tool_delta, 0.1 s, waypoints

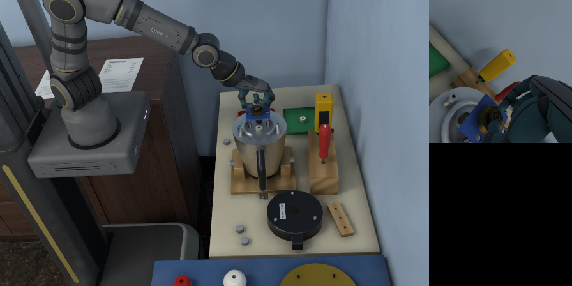R 20 720 906, 0 100 -1, 100 0 -5, 9, tips 15 24 91, 15 53 92, 5 38 53. Base. Camera 952, -9 67 74, 99 13 0

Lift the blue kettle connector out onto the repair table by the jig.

R500500497500501501491t501509496i502491495m500500500 B500500500
